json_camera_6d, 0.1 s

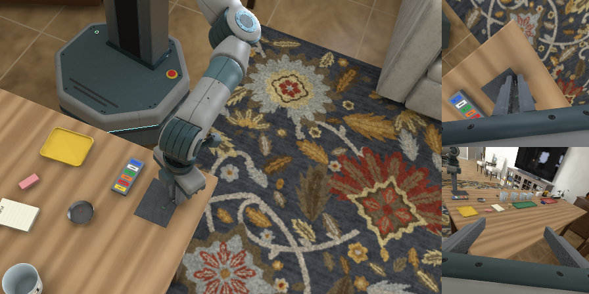R -739 -314 1095, 34 92 -20, -88 24 -40, 128. L -105 119 1150, -10 52 85, 64 69 -34, 10. Camera 1070, 10 -51 -85
{"right": {"position": [-0.739, -0.314, 1.095], "rotation": [0.322, -0.319, -0.891, -0.883, 0.239, -0.404], "gripper": 0.128}, "left": {"position": [-0.105, 0.119, 1.150], "rotation": [0.761, -0.511, 0.400, 0.642, 0.686, -0.342], "gripper": 0.010}}

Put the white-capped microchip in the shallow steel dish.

{"right": {"position": [-0.739, -0.313, 1.094], "rotation": [0.321, -0.320, -0.891, -0.883, 0.239, -0.404], "gripper": 0.128}, "left": {"position": [-0.105, 0.120, 1.153], "rotation": [0.760, -0.512, 0.401, 0.643, 0.686, -0.341], "gripper": 0.010}}
